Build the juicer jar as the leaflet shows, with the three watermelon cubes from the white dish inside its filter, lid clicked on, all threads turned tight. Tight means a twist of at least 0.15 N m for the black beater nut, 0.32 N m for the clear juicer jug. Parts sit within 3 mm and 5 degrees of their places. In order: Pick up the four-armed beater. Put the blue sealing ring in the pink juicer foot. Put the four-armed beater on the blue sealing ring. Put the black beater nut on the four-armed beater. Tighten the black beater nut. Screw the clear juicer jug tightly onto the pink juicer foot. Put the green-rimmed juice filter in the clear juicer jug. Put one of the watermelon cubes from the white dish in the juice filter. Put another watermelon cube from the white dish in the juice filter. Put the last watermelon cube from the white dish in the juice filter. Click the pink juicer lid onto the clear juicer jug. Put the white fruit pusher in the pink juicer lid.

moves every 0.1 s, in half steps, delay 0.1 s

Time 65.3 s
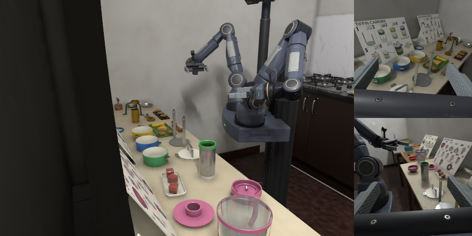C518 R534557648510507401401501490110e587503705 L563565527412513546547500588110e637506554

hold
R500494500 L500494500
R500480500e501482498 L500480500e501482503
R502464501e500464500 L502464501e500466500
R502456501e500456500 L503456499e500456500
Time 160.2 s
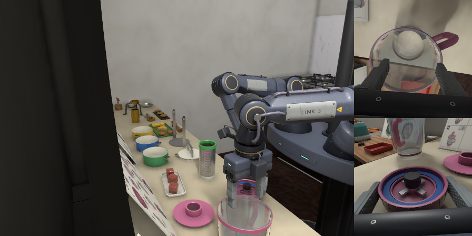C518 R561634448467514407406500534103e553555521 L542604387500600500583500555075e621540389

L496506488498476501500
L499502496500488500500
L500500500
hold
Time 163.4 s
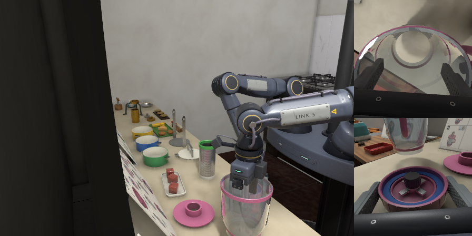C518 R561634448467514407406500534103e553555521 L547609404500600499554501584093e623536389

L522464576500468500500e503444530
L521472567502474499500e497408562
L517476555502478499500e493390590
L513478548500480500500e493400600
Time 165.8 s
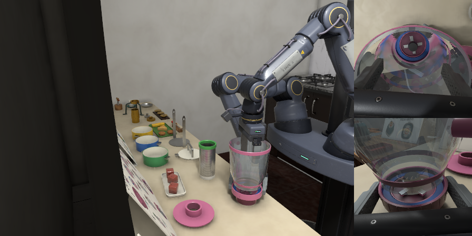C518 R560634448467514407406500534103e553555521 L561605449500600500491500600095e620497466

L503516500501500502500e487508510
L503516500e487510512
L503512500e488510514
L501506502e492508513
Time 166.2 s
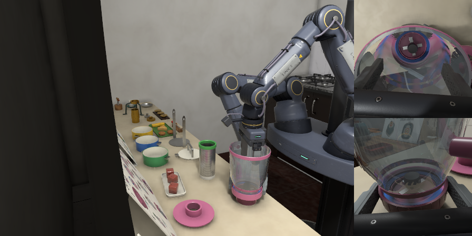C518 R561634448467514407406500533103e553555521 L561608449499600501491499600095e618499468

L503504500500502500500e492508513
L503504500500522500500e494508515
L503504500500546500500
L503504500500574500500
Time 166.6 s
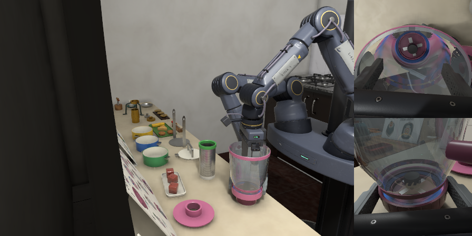C518 R561634448467514407406500534103e553555521 L561609449500600501515499599095e618499470

L503504500500594500500
L503504500500606500500
L503504500500606500500
L501504502500606500500
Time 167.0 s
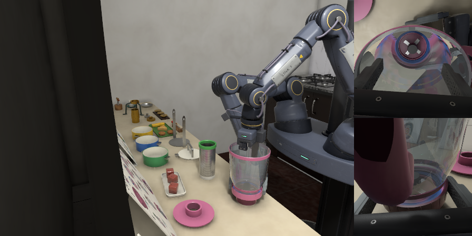C518 R561634448467514407406500534103e553555521 L561609449500600501579499561095e618498461

L501504502500608500500
L501504502500608500500
L501504502500608500500
L502504503500608500500
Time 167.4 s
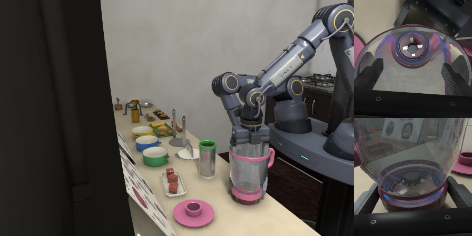C518 R561634448467514407406500534103e553555521 L561609449501600500600499496095e619497452

L502504503502608499500
L502504503502606499500
L502504503500608500500
L502502503500608500500
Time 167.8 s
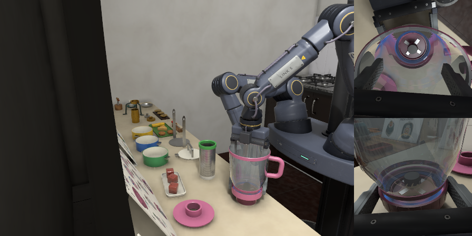C518 R561634448467514407406500534103e553555521 L561609449501600499566499425095e619498444

L504502502502606499500
L504502502502606499500
L505502504500608500500
L505502504500606500500
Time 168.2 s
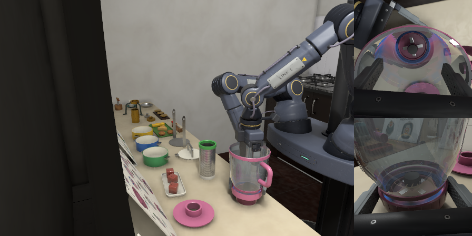C518 R561634448467514407406500534103e553555521 L561609449500600499483499401095e619500437

L504502502500608500500
L504502502499608498500
L504502502499610498500
L506502501500610500500
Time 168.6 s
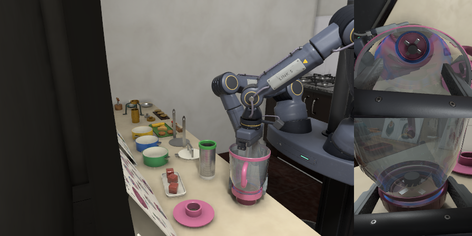C518 R561634448467514407406500534103e553555521 L561609449499600499417499445095e619502430

L506502501500606500500
L504502502500606500500
L503502500500606500500
L504502499500604500500
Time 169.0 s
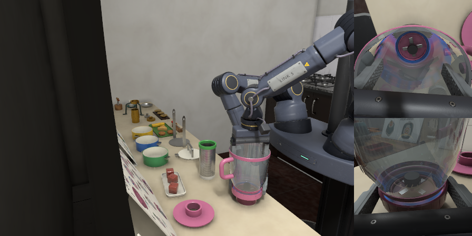C518 R561634448467514407406500534103e553555521 L561609449499600500402499520095e619505423

L504500499500606500500
L504500499500604500500
L504500499500600500500
L503500500500586500500
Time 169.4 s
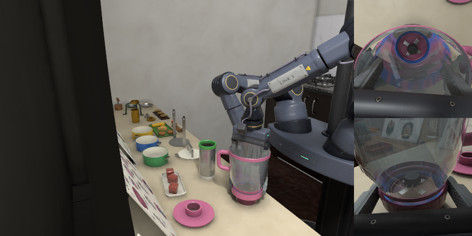C518 R561634448467514407406500534103e553555521 L561610449499600500436499577095e619508417

L503500500500572500500
L503500500500562500500
L503500500500558500500e498520477
L502500499500550500500
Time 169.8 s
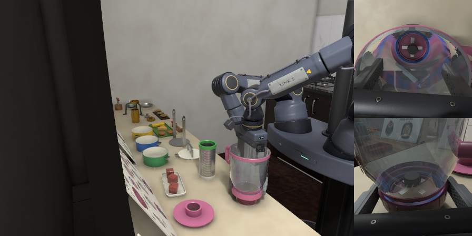C518 R561634448466514407406500535103e553555521 L561610449499600501485499599095e619511413

L502500499500536500500
L503500500500522500500
hold
hold
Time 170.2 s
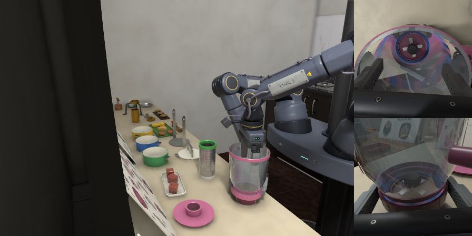C518 R560634448464514408407500536103e553555520 L561610449499600501496499600095e619513411

L503500500500506500490
L503500500500506500490
L503500500499506498490
L503498500500504500490
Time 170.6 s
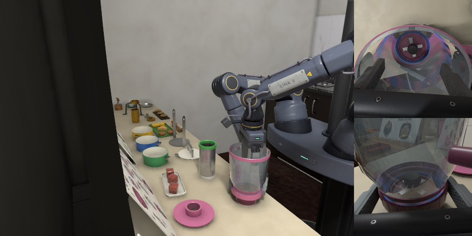C518 R561634448467514407406500534103e553555521 L561610449500600501497499600085e619513411

R501498502500498500510 L501496502500502500497
L501488502
L501478502
R503498508 L501458502
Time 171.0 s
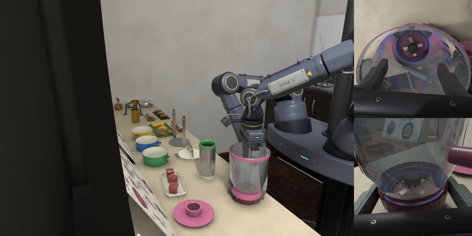C518 R560634448467514407406500533110e553555521 L561607449500600501498499600080e620512411

R506498515 L501444502500498500500
R512498529 L501440502501492502500
R517498542 L500444500501484502500
R519498556503500500500 L499462498503472500500
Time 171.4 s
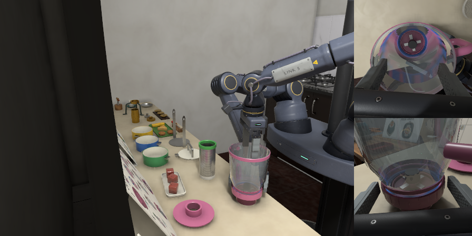C518 R563634455467514407406500533110e552555523 L561594449499600502489498599082e625507413

R519496566506498501500 L496478498504462502488
R517488572510496500500 L495486496505452504500
R514480575516494498500 L494488495507446502500
R509466576522492496500e516410535 L492490493508438501500
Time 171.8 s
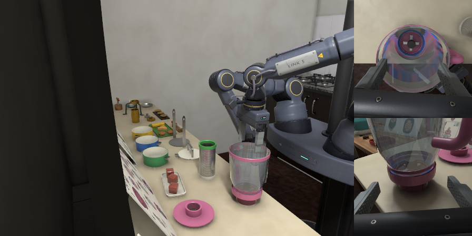C518 R566632469470522407405498531110e551549531 L560592448496600505458494591082e628505414

R505454569525492496480 L491490492510434503500
R500442560525490496500 L490490490510428503500
R497434552526490495500 L489492488513420500500
R490428543526490495500 L485490486514412499500
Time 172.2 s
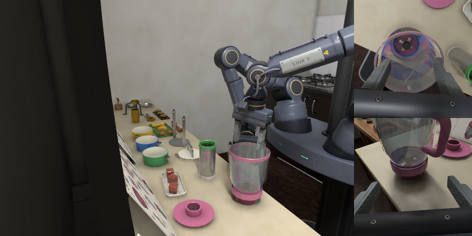C518 R566620483477540411403497524110e562521541 L557590446491599510418488555070e631502415

R481424534526488495500 L484492485519408498500
R465426526526488495500 L484492485520406497500
R452436519526488495500 L482494483521408494500
R436448515528488497500 L480494483522406493500
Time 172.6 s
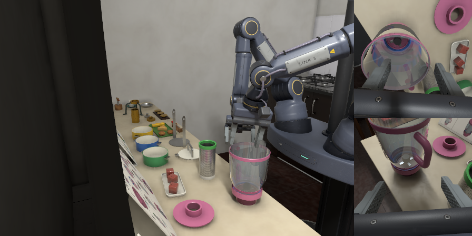C518 R559605488487557419401497514090e585498555 L553589442485598516402487487070e632501417

R424462512526490498500 L482496483525408494500
R419482509525490496500e506496468 L482498483527410492500
R418498507525490494500 L481500482527412490500
R425510507524490495500 L478502481529410488500
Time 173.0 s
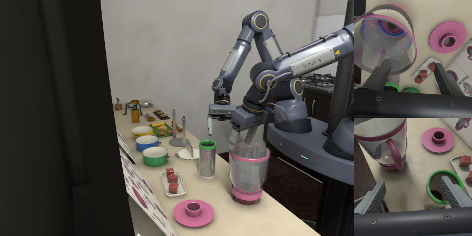C518 R542600491495572430400498505090e588496550 L548588438478595522432502426070e632500417

R438516507519490496500 L481504482530410487500
R461516504513494498500 L482508483532412486500
R477512502507496500500 L481510482534412485500
R491506502 L482512483532414483500
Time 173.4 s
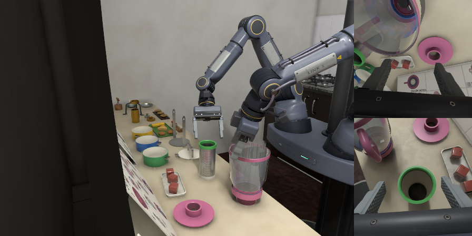C518 R531604492500579438400500500090e583500543 L543591434471591528503530405070e631501418

L482514483534416482500
L482518483537418482500
L484520482538418481500
R502498499 L484522482540418480500
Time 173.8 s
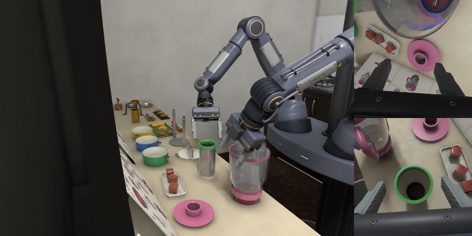C518 R531604492500579438400500500090e582500543 L539595430465588533561548437070e627503418

L485524484542420479500
L486526481542422476500
L484526482544422475500
L482528479544422475500
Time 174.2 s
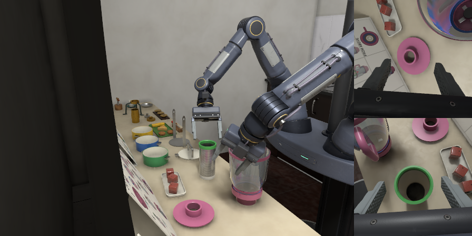C518 R531604492500579438400500500090e582500543 L535601426459583538590544500070e622506417

L482530476544424475500
L482530476545428473500
L479528476544432475500
L480524477539442478500
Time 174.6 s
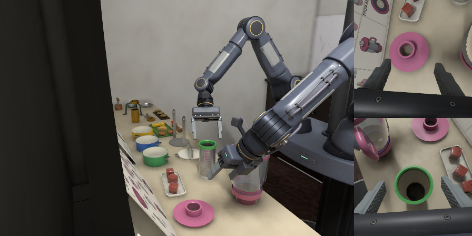C518 R531604492500579438400500500090e582500543 L530608420454578542581517557070e617512415

L484518479531454482500
L491512484520470487500
L494506492512482493500
L498502497
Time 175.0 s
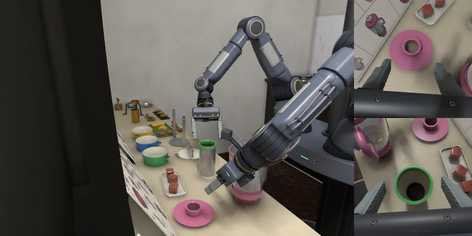C518 R531604492500579438400500500090e582500543 L528610417452576543568501573070e613516413

L500498500
L501496502500500500500
hold
hold
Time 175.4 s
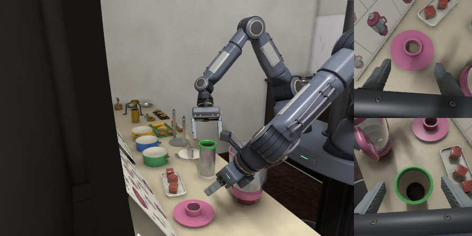C518 R531604492500579438400500500090e582500543 L528610417452576544567500574070e613516413

R503502500
R502508499502502499500
R502516496
R500522493500500500500
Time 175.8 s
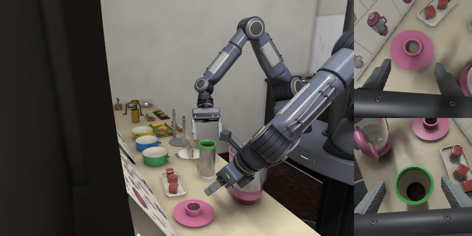C518 R531606491500579439400500500090e581501542 L528610417452576543567500574070e613516413

R501526492
R502526493
R502518493
R502512496
